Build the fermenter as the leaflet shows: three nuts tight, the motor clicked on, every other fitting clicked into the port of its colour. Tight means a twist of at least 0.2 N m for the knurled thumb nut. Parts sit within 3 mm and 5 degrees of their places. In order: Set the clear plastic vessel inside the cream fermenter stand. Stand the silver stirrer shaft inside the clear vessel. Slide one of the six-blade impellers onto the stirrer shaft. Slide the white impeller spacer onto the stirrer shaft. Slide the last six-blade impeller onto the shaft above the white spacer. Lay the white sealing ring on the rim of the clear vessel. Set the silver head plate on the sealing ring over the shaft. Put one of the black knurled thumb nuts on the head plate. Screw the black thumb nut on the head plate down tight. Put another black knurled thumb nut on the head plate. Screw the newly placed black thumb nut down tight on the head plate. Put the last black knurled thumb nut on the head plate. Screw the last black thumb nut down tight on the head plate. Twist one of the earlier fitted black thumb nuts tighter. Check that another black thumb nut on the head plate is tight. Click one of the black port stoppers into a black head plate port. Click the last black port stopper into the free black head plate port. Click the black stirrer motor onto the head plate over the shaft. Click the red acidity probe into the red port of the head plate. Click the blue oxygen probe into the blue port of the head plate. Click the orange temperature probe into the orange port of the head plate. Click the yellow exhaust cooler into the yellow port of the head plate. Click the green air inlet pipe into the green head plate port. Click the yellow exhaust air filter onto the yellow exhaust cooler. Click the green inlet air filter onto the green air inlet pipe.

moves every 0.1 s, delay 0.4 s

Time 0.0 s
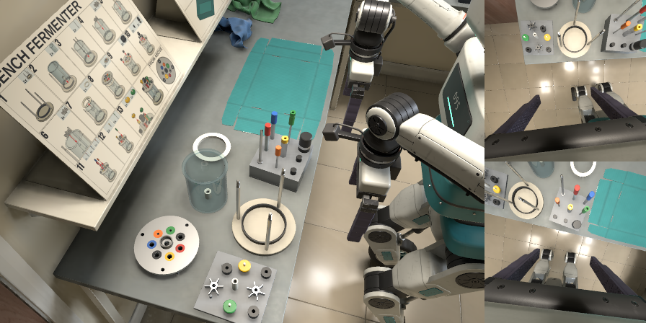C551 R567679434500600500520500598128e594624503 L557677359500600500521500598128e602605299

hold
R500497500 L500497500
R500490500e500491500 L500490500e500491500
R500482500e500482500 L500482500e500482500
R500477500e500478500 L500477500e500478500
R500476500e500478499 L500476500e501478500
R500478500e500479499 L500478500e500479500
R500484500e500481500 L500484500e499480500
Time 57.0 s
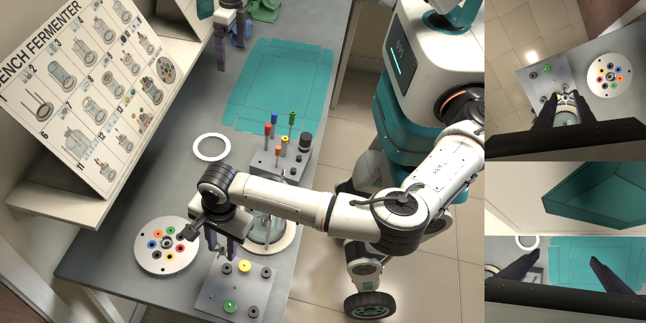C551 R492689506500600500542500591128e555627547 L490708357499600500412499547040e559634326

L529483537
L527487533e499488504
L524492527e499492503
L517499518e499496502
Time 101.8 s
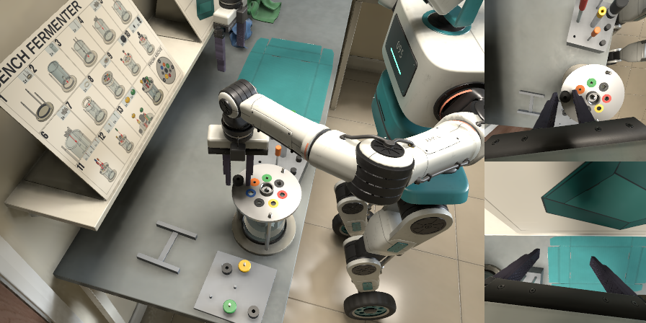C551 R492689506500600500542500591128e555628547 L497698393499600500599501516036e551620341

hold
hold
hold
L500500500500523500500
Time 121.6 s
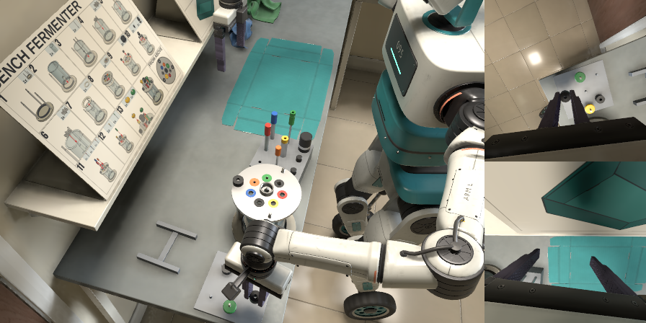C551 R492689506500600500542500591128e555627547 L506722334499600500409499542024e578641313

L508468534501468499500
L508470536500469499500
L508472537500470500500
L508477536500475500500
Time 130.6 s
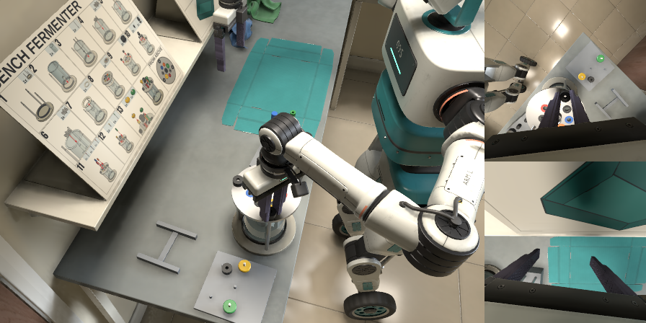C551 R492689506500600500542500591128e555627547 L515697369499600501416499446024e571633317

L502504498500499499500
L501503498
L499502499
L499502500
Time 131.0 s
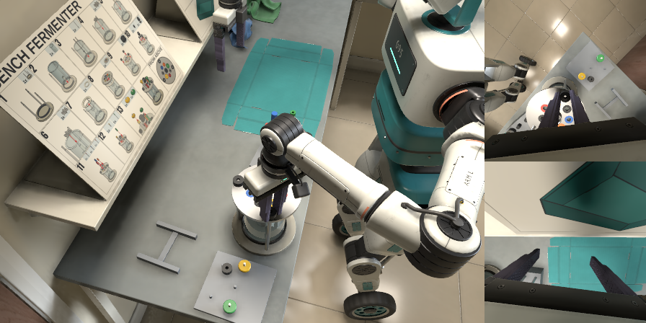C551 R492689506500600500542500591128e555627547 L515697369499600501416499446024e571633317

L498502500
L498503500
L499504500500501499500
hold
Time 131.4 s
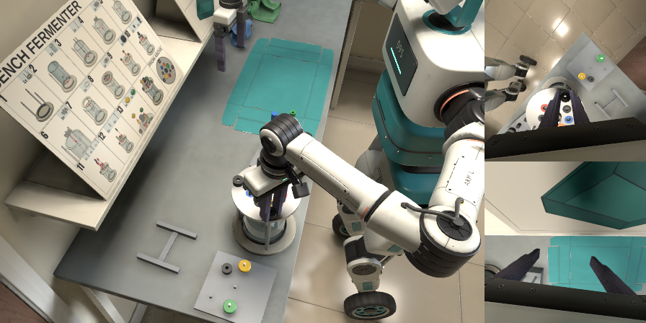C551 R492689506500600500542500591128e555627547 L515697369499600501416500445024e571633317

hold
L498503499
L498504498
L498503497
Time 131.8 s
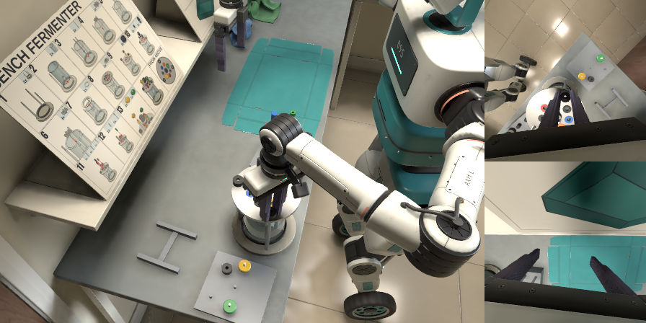C551 R492689506500600500542500591128e555627547 L515697369499600501416500446024e570633317

hold
L497504495
L496504494
L495504494
L496504494
L498504496499499501500
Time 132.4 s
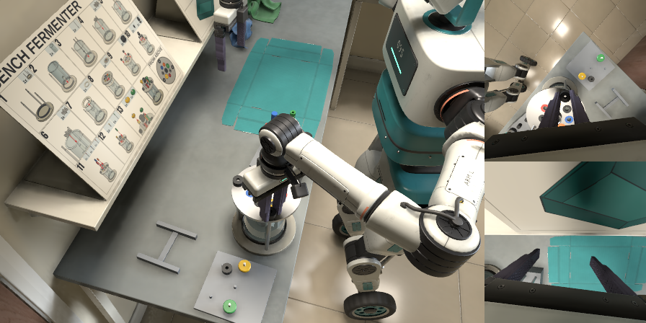C551 R492689506500600500542500591128e555627547 L515697369499600501416500447024e571633317

L499504498500499501500
L499504498
L500503499
L500502500
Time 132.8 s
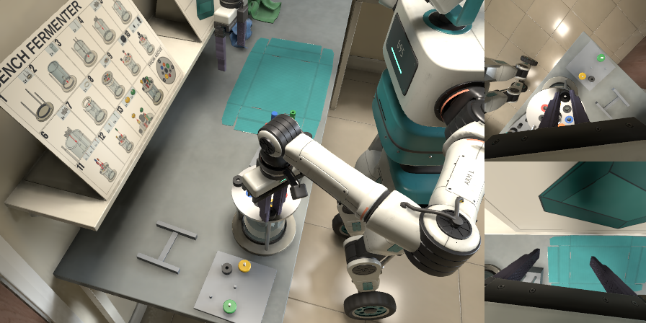C551 R493689506500600500542500591128e555627547 L515697369500600502415501447024e571633317

L500501500
L501501501
L501502501500501501500
L500503500
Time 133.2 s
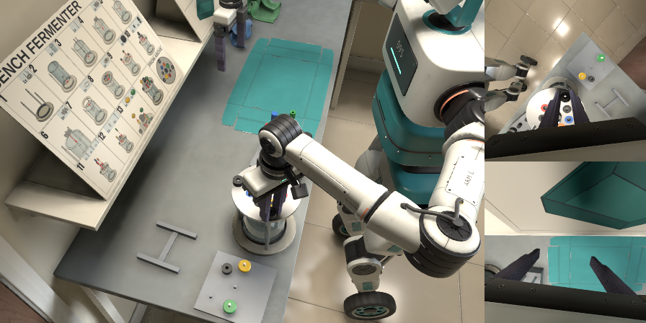C551 R492689506500600500542500591128e555627547 L515697369499600502416500446024e571633317

L499503500
L499503501
L498503501
L497504501
L496503501
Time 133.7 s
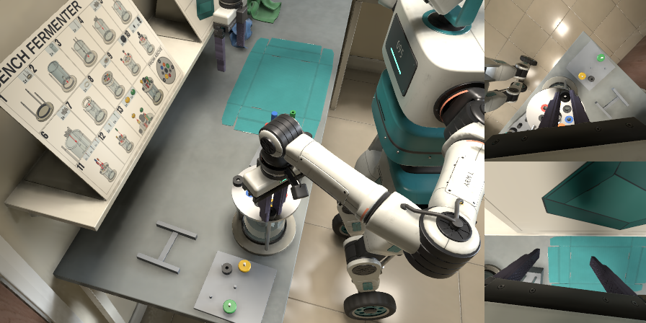C551 R492689506500600500542500591128e555627547 L515697369499600502415500447024e571634317

L495503502
L493503503
hold
hold
L495503502
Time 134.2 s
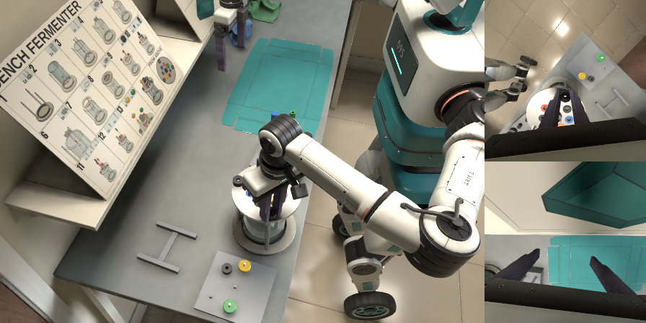C551 R493689506500600500542500591128e555627547 L515697369499600502415500447024e570634317

L497503501
L499502500
L501503499
L502503499
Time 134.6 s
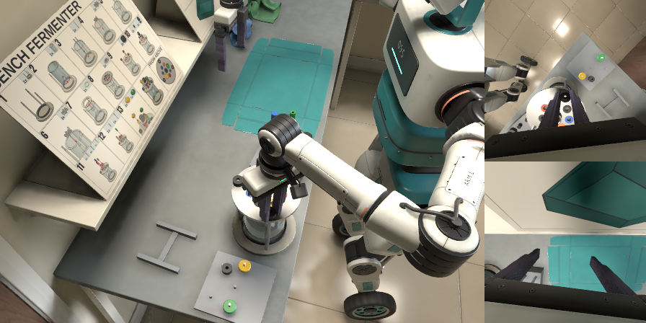C551 R493689506500600500542500591128e555627547 L515697369499600502415500447024e570634318

L502503499
L502503499500499500500
hold
L502504499
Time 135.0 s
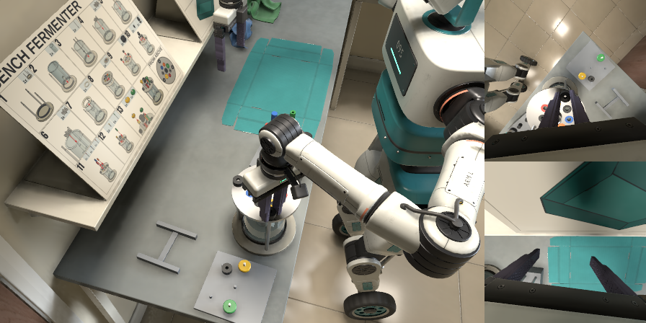C551 R492689506500600500542500591128e555627547 L515697369499600502415500447024e571634317

L501504499
L502504500
L502504501
hold
L502504502500500500500
L502504504
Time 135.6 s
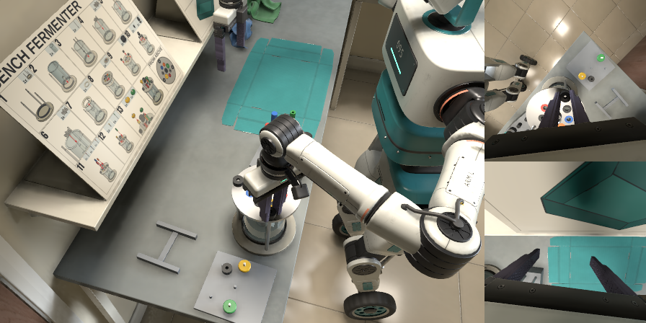C551 R492689506500600500542500591128e555627547 L515697369499600502416500446024e571634317

L503504505
L503504506
L503503507
hold
L502503505
L502503503
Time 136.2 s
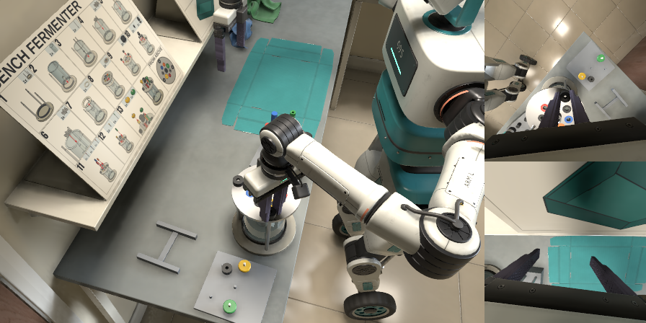C551 R492689505500600500542500591128e555627547 L515697369498600502416500445024e571634317

L501503501
L500503500
L500504498
hold
L500504497
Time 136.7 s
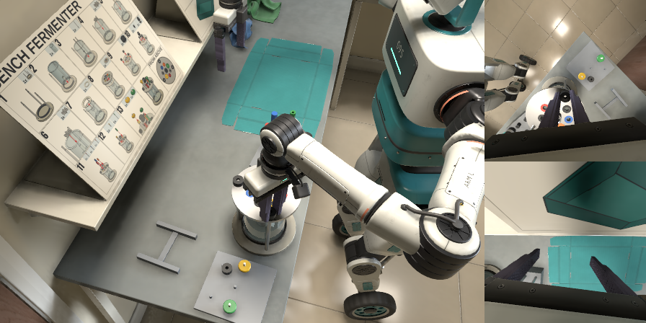C551 R492689506500600500542500591128e555627547 L515697369498600502416499445024e571634317

hold
L500504498500499500500
hold
L501504498
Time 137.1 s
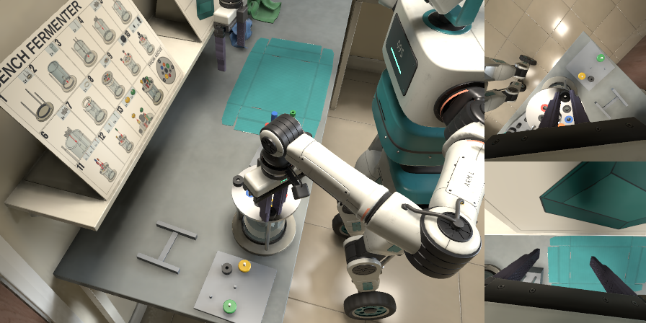C551 R492689506500600500542500591128e555627547 L515697369499600502416500446024e571634317

L502504498
L503504498
hold
L505505499
L506505498
L508504498
hold
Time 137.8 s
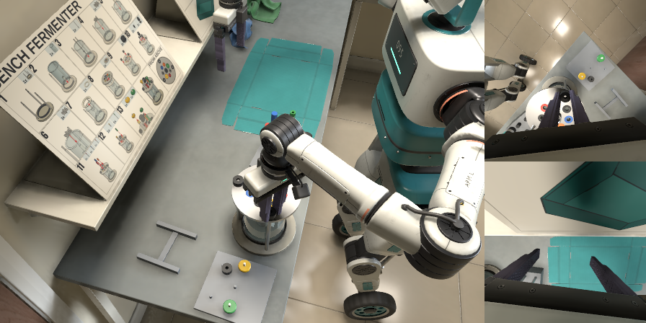C551 R492689506500600500542500591128e555627547 L515697369498600502416500445024e571634317

L507505499
L505505499
L503505500
L502505500
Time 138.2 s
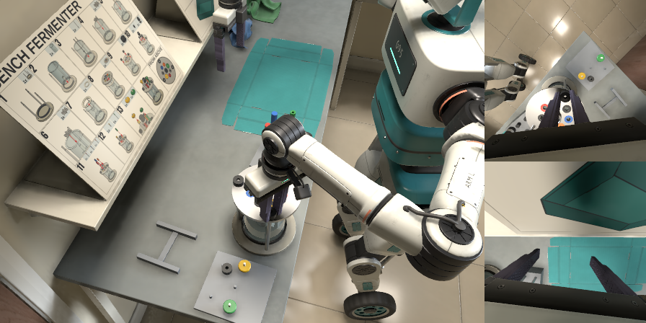C551 R492689506500600500542500591128e555627547 L515697369497600502416499445024e572634316

L500505500
L499505499
L498505499
L498504499
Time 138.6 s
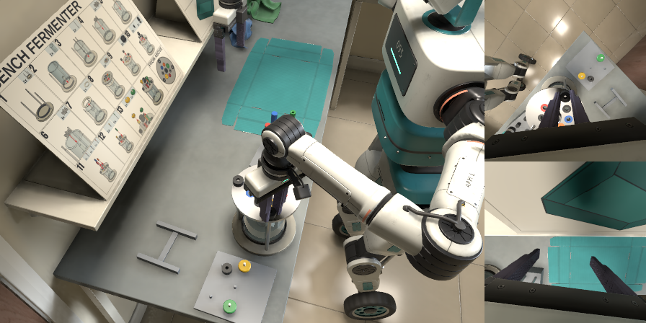C551 R492689506500600500542500591128e555627547 L515697369498600502416499445024e572634317

hold
L499504499
hold
L499504498
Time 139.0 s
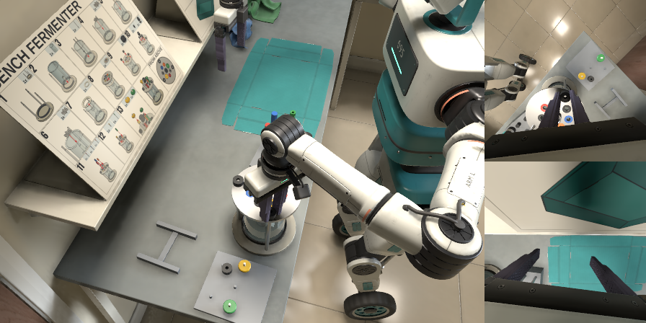C551 R493689506500600500542500591128e555627547 L515697369498600502416499445024e571634317

L500504498
L500504497
L500504496
L501504495
L502504494
L502505492
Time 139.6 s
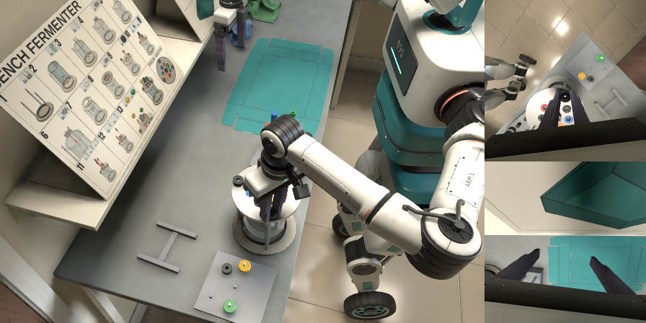C551 R492689506500600500542500591128e555627547 L515697369498600502416500445024e571634317

L502505491
hold
L501505493
L501505495
L500505497
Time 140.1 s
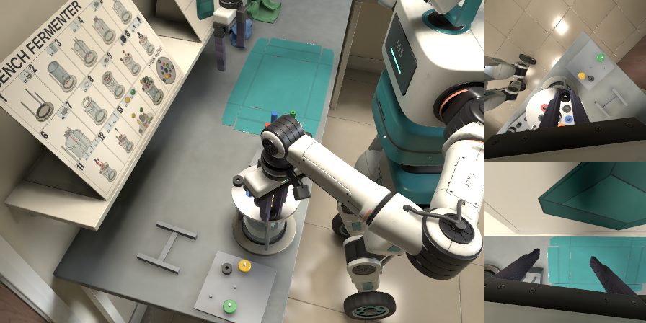C551 R492689506500600500542500591128e555627547 L515697369498600503416500446024e572634316

L500505498
L500505500
L500505501
hold
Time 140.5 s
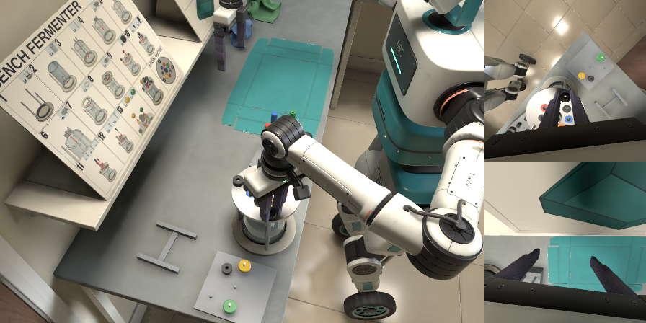C551 R492689506500600500542500591128e555627547 L515697369498600503416500446024e572634316

L501504501500501499500
hold
hold
hold
L500504501
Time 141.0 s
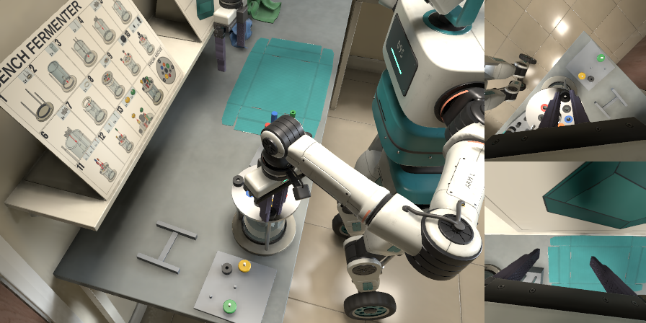C551 R492689506500600500542500591128e555627547 L515697369498600503416500445024e571634317

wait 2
L500502500498501498500
L501503500497504497500
L501504500498522498500
L501504500499541499500
L501504500499549499500
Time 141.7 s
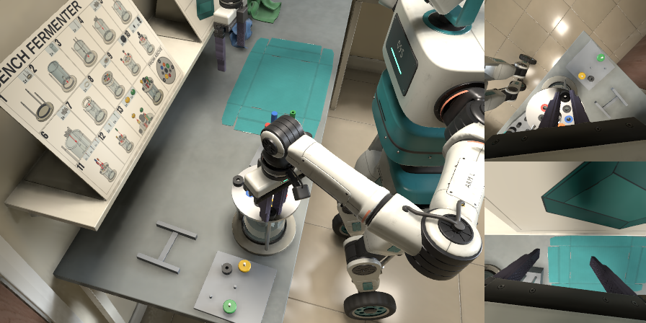C551 R492689506500600500542500591128e555627547 L515697369498600502416500446024e571634317

L501504500499551499500
L501504500499552499500e497500502
L501504500499552499500e499498501
L501504500499551499500
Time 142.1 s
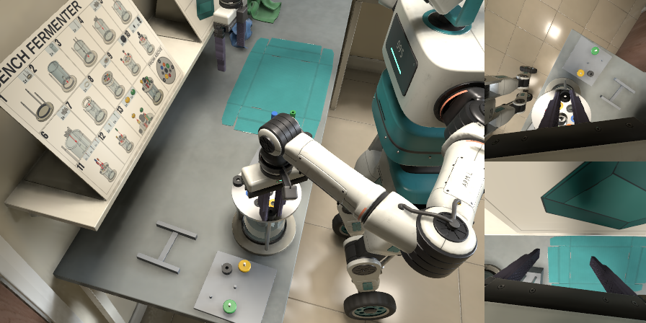C551 R492689506500600500542500591128e555627547 L515697369500600501401500484024e570635318

L501504500499551500500
L501504500499551500500
L501504500499551500500
L501504500500552500500
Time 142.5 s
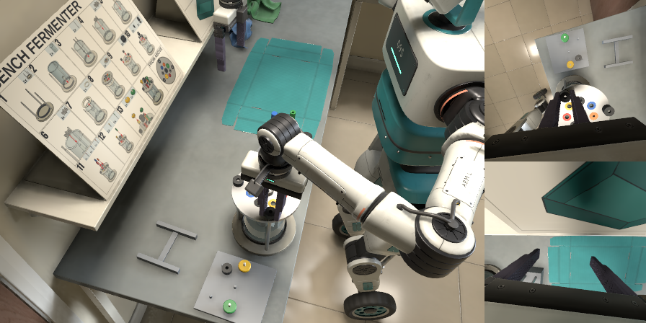C551 R492689506500600500542500591128e555628547 L515697369500600501418500557024e570635318

L501504500500552500500e500499500
L501504500500551500500
L501504500500548500512
L501504500500531500500
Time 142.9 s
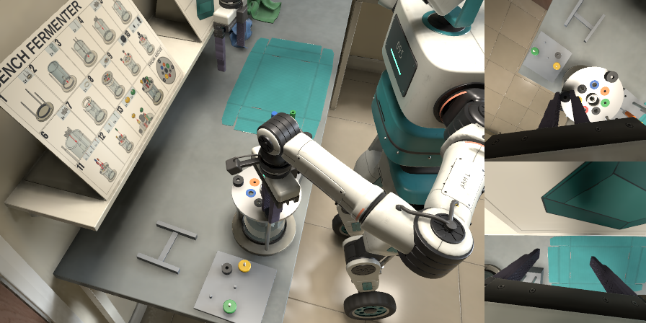C551 R492689506500600500542500591128e555628547 L515697369500600500481500598024e569636318

L501504500500508500500
L500502500500480500500
L500500500500457500500
L500499500499448500500
